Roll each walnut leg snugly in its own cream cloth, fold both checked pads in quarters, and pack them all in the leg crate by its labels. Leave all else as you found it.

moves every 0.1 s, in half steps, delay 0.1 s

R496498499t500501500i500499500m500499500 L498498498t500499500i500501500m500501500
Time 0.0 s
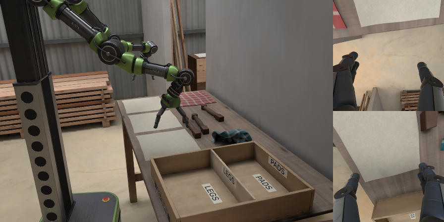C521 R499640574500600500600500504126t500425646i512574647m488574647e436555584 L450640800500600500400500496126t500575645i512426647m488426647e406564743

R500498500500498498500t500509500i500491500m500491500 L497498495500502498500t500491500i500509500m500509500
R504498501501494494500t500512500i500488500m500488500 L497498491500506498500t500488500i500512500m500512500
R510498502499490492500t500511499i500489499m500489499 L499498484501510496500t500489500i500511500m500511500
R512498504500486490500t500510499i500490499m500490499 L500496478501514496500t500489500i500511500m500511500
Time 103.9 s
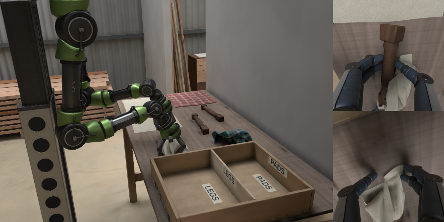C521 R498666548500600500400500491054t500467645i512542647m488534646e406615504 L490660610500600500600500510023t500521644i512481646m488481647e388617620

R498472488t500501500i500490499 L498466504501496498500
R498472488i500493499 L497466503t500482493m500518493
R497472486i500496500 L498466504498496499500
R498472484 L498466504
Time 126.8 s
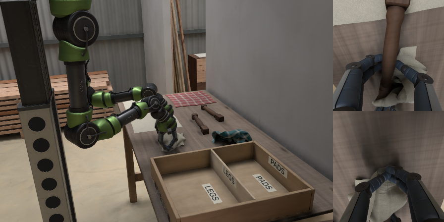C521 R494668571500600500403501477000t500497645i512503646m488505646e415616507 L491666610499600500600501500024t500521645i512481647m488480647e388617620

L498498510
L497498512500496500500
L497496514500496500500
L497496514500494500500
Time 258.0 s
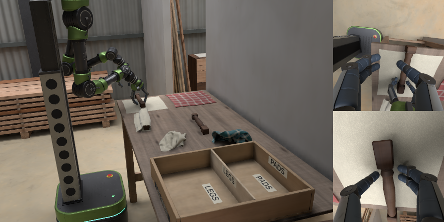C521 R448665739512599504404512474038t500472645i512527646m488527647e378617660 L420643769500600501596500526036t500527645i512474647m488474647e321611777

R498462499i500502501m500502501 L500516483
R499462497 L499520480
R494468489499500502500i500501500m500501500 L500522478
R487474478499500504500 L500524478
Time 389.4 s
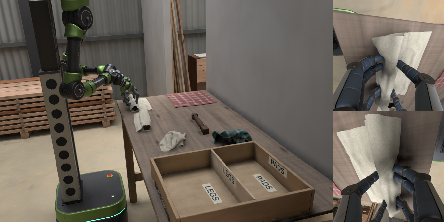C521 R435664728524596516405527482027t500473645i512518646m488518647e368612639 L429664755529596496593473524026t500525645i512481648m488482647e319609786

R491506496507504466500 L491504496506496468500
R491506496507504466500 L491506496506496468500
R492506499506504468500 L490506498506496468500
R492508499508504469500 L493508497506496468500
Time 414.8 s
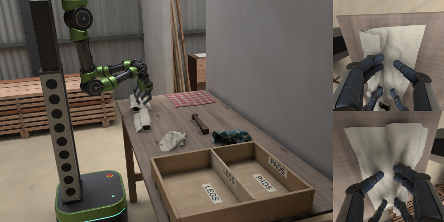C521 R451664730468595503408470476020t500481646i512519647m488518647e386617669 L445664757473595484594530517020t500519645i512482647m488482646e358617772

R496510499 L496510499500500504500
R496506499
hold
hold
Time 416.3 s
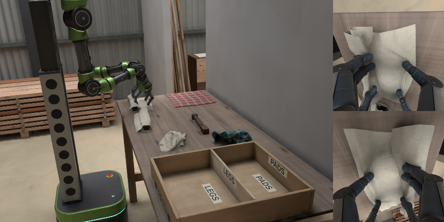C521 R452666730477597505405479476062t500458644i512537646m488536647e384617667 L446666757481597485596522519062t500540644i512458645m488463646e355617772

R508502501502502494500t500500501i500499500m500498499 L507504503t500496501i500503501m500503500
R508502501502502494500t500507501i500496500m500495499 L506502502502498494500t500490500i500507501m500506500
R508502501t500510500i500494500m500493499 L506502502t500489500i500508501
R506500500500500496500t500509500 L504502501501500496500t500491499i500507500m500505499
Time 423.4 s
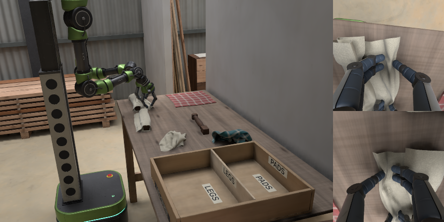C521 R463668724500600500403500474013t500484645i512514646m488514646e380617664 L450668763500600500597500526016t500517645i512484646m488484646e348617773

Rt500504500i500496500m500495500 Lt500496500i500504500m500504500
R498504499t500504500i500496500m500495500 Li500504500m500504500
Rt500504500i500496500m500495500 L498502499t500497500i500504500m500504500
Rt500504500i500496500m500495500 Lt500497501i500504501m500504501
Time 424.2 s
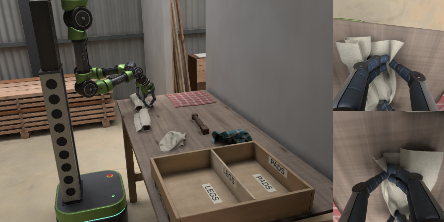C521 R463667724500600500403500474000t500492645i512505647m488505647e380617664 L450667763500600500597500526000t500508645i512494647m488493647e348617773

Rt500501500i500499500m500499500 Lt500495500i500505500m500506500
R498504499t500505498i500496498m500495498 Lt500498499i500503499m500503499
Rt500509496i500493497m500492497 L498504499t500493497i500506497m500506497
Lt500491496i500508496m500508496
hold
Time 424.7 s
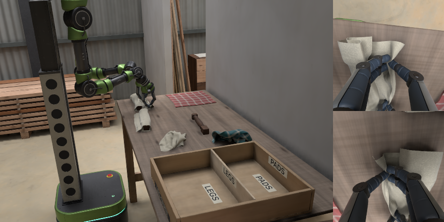C521 R463667724500600500403500474000t500492646i512504647m488504647e380617664 L450667763500600500597500526000t500507646i512495647m488494648e348617773

R497502501m500493497
L499504497
hold
R497504501
R497504503 L499504497
hold
R497502503 L500504496
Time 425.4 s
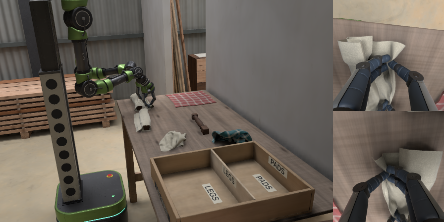C521 R463667724500600500403500474000t500492646i512504647m488503647e380617664 L450667763500600500597500526000t500507646i512495647m488495647e348617773

hold
hold
hold
hold
L498502499
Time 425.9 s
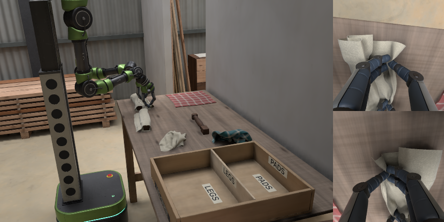C521 R462667725500600500403500474000t500492646i512504647m488503647e380617664 L450667762500600500597500526000t500507646i512495647m488495647e348617773

R498498499 L496500499
R496494499 L496496499
R496490500501500498500 L494490498501500498500
R494484500 L493486497
R490480498501500496500 L491482496
R488480497 L488482497501500498500
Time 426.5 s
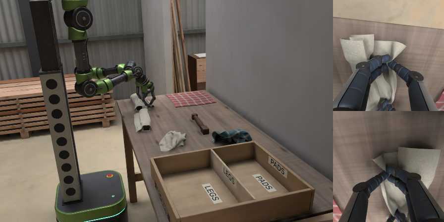C521 R462666725501600500403501474000t500492646i512504647m488503647e379617664 L450666762501600500597499526000t500507646i512495647m488495647e348617773

R488480497501500496500 L488482497501500496500
R488480497 L488482497
R486480497500500496500 L486482497501500496500
R483482495 L486482497500500496500
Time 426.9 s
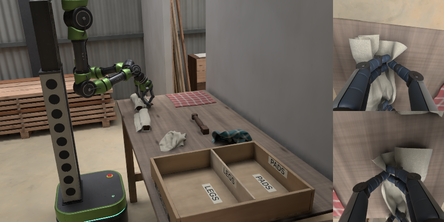C521 R460663724502600501404503474000t500492646i512504647m488503647e378617662 L448663762502600501597498526000t500507646i512495647m488495647e346617773

R481482494500500496500 L484484496
R481484494 L484484496501500496500
R483482495501500496500 L483486493501500496500
R483484495 L483486493501500496500
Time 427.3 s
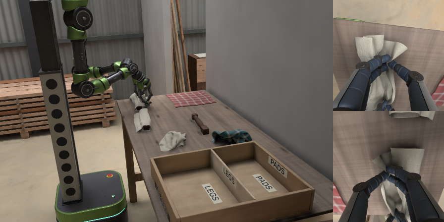C521 R458660724505600501404505474000t500492646i512504647m488503647e376616660 L446661761504600501596495526000t500507646i512495647m488495647e343616774

R483484495501500496500 L483486495501500496500
R481484494501500496500 L483486495501500496500
R481484494501500496500 L483484495501500496500
R480484496501500496500 L484484496501500496500
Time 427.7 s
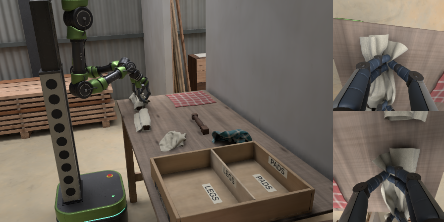C521 R455657723506600502404507474000t500492646i512504647m488503647e374616658 L444658760507600502596493526000t500507646i512495647m488495647e340616775

R482486497501500496500 L486484497501500496500
R484486498501500496500 L489486496500500496500
R486488497 L491486496
R488490497501500498500 L493488497
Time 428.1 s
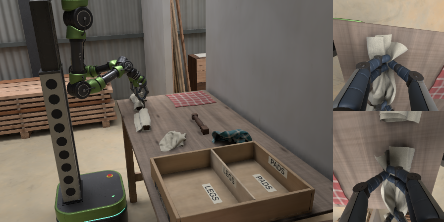C521 R452655723509600503404509474000t500492646i512504647m488503647e372616655 L442656760509600503596491526000t500507646i512495647m488495647e338615776

L494492498501500498500
R494496498
L498498499
hold
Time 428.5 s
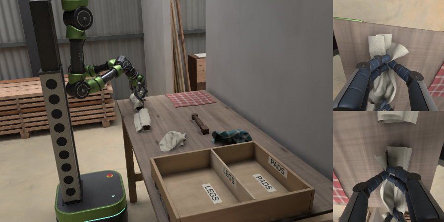C521 R451654722509600503404510474000t500492646i512504647m488503647e371616654 L441655759510599503596490526000t500507646i512495647m488495647e337615777

hold
R498498499 L498496499
R498496499 L498494499
R498494499 L496492499
R496492500 L496490499
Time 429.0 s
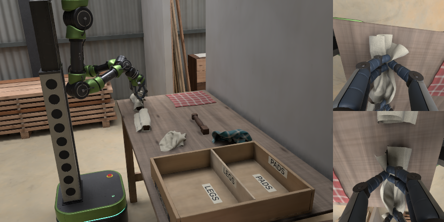C521 R451653722509600503404510474000t500492646i512504647m488503647e371615654 L441654759510599503596490526000t500507646i512495647m488495647e337615777

R496490500501500498500 L496488499
R496490500 L496488499
R496490499 L496488499
R496490499 L496488499
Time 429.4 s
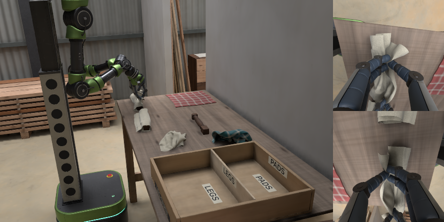C521 R451652722510599503404510474000t500492646i512504647m488503647e371615654 L440652759510599503596490526000t500507646i512495647m488495647e337615777

R496492499 L496488499
R498494499
R498496499
R498496499 L498496499
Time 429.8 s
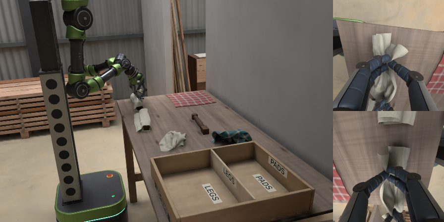C521 R450651722510599503404511474000t500492646i512504647m488503647e371615654 L440651759510599503596490526000t500507646i512495647m488495647e337615777

hold
hold
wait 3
R496500499499500497500 L496500500501500498500
R493500497 L492500499501500496500
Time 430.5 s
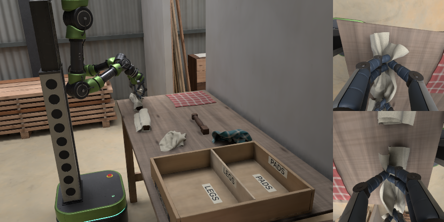C521 R450651722510599503404511474000t500492646i512504647m488503647e371615654 L440651759510599503596490526000t500507646i512495647m488495647e337615777

R488500497500500494500 L488500497502500494500
R484500496503500493500 L484500496501500492500
R481500494504500489500 L481500494503500488500
R479502494503500486500 L477502493503500486500
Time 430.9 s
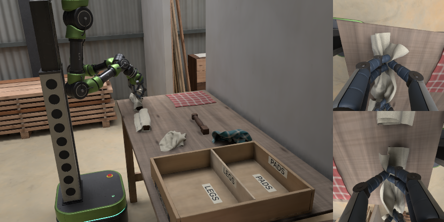C521 R449651722513599503404513474000t500492646i512504647m488503647e369615652 L439651759513599504596487526000t500507646i512495647m488495647e334615778

R476504495503500486500 L477502493503500486500
R476504495504500484500 L476504495503500486500
R476504495504500484500 L478506496504500484500
R479506494504500484500 L478506496504500484500
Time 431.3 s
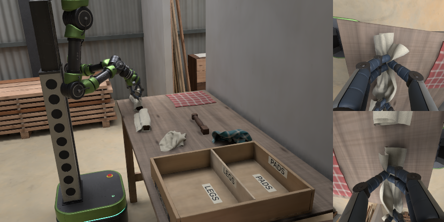C521 R446651721521598505406521475000t500492646i512504647m488503647e366613645 L436651758520598505594479526000t500507646i512495647m488495647e328613782

R479508494503500486500 L479508494504500484500
R479510494503500486500 L479508494504500484500
R479510494506500485500 L479512494503500486500
R479512494506500485500 L479512494503500486500
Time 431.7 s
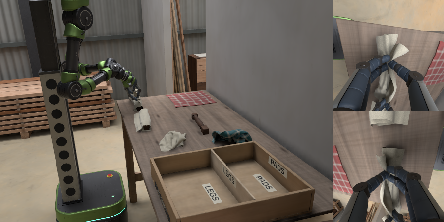C521 R443652720529595507408530475000t500492646i512504647m488503647e365611639 L432652757529595508592470525000t500507646i512495647m488495647e323611787

R481514494504500484500 L481516494503500486500
R481518494503500486500 L481516494504500484500
R482518497503500486500 L483518495504500484500
R484518496504500484500 L484518496504500484500
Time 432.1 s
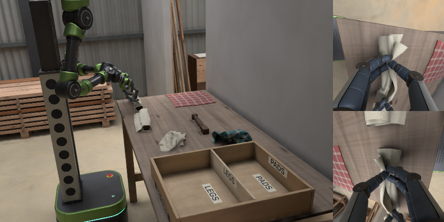C521 R440655719537592510411538476000t500492646i512504647m488503647e365609632 L429655756537592510589462524000t500507646i512495647m488495647e320609793

R486516497503500486500 L486518497503500486500
R488516497503498488500 L488516497503500488500
R492512499504498491500 L493512497
R494508498502500494500 L494508498502500494500
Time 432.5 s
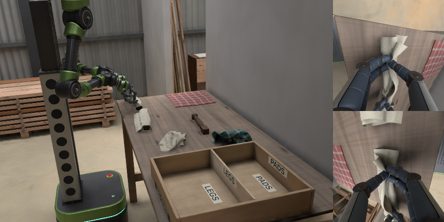C521 R437658718544589512414546477000t500492646i512504647m488503647e367608628 L427658756544589512586454523000t500507646i512495647m488495647e320607798

R496504499
hold
hold
R500500500
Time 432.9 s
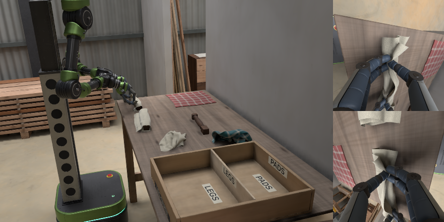C521 R437659718546588513415548477000t500492646i512504647m488503647e368607626 L427659755546588513585452523000t500507646i512495647m488495647e321607799

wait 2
R500500500501500498500t500506497i500496498m500495497 Lt500494497i500506497m500506497
Rt500498499i500504499m500504499 Lt500502499i500497499m500497499
Rt500490499i500513499m500513499 Lt500511499i500488499m500488499
Rt500487500i500515500m500516500 Lt500514500i500485500m500486500
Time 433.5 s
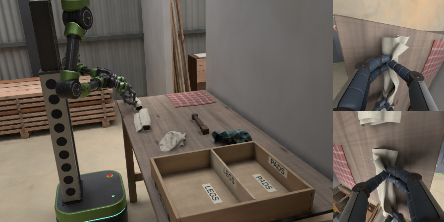C521 R437659718547587513416549477000t500492645i512506646m488505647e368607626 L427659755546588513585452523000t500508645i512494647m488494647e321607799

Rt500489500 Lt500512500m500488500
hold
Rt500498500m500503500 Lt500502500
hold
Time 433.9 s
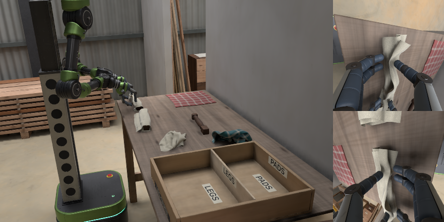C521 R437659718547587513416549477023t500479645i512519647m488520647e368607626 L427659755546588513585452523024t500521645i512480647m488480646e321607799

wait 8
R498500499 L497502501
R496502499499500502500 L496504500
R494506500 L494506500
R492510499499500504500 L493508497499500502500
R488510497499500504500 L489510496499500504500
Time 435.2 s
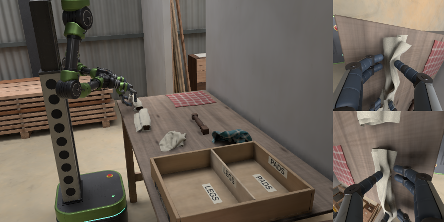C521 R436659718546588513415548477024t500479645i512520647m488520647e368607626 L426659755546588513585452523024t500521645i512480647m488480646e321607800

R486508497497500507500 L486508497497500507500
R484504496498500510500 L484504496498500510500
R484502496497500512500 L484502496497500512500
R484500496497500514500 L484500496497500514500
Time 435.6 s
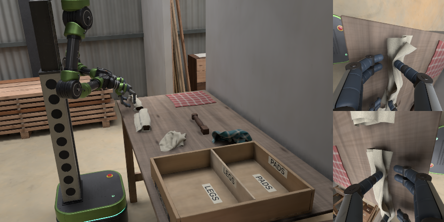C521 R434661718543589512414545477024t500479645i512520647m488520647e369607626 L424661755543589512586455523024t500521645i512480647m488480646e321606800

R484500496497500514500 L486500497497500514500
R486502497497500514500 L487502495497500514500
R488502497497500514500 L487502495497500514500
R488502497497500514500 L489504496496500516500
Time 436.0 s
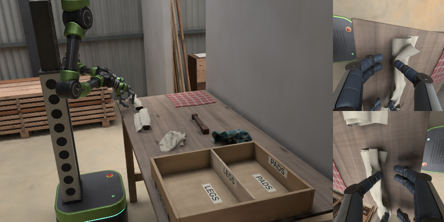C521 R432661717536593510410538476024t500479645i512520647m488520647e368607626 L422661754536593510589462524024t500521645i512480647m488480646e320607800

R488504497497500514500 L488504497496500516500
R488504497497500514500 L488504497497500514500
R489504496497500514500 L488504497495500513500
R489504496497500514500 L488504497495500513500
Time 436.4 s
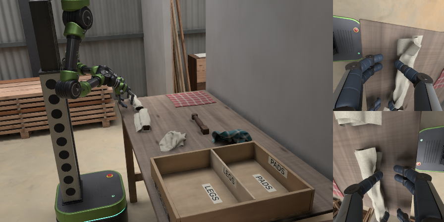C521 R430662717529595508408530475024t500479645i512520647m488520647e367608627 L420662754528596508592471525024t500521645i512480647m488480646e320607798

R488506497496500516500 L488504497497500514500
R488506497494500515500 L488504497497500514500
R486504497495500513500 L486504497497500514500
R484502496497500514500 L487504495497500514500
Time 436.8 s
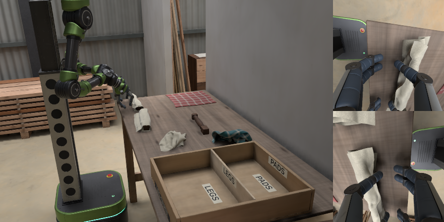C521 R428663716521598506406521475024t500479645i512520647m488520647e366608629 L417663753521598506594478526024t500521645i512480647m488480646e320607796

R484500496497500514500 L485502494497500514500
R484496496497500512500 L484496496497500514500
R484490496497500512500 L483490495497500512500
R484486496498500510500 L484484496496500509500
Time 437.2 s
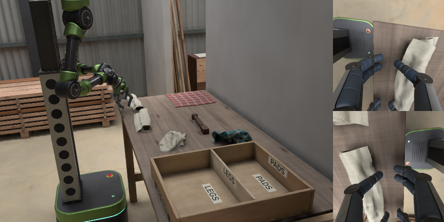C521 R425663715513599504404514474024t500479645i512520647m488520647e366609630 L415663752513599504596486526024t500521645i512480647m488480646e320608795

R486482497497500507500 L484482496497500507500
R489482496498500506500 L488482497498500506500
R490486498498500506500 L490486498500500506500
R493490497 L494490498
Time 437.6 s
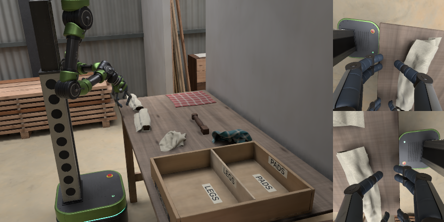C521 R423660715508600502404509474024t500479645i512520647m488520647e366609630 L412660752508600502596491526024t500521645i512480647m488480646e320608795

hold
L498498499
hold
hold
R502500501 L502500501
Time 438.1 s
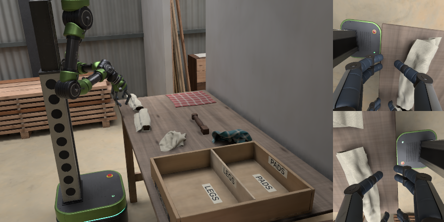C521 R422659714507600502404507474024t500479645i512520647m488520647e366609630 L412659751506600502596493526024t500521645i512480647m488480646e320608795

R506500502 L506500502
R510500502499500502500 L509498504499500502500
R512498503 L511498504
R516498502500500504500 L515498506499500504500
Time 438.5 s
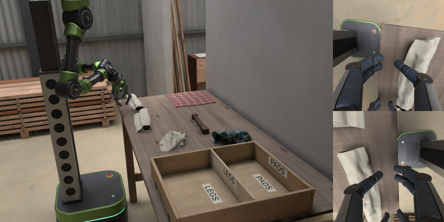C521 R423659715506600501404506474024t500479645i512520647m488520647e365609631 L413659752506600502596494526024t500521645i512480647m488480646e320608794

R521498502 L519498506499500504500
R525500503499500504500 L523498507499500504500
R526500506498500506500 L527498509498500506500
R529498507498500506500 L529498509498500506500
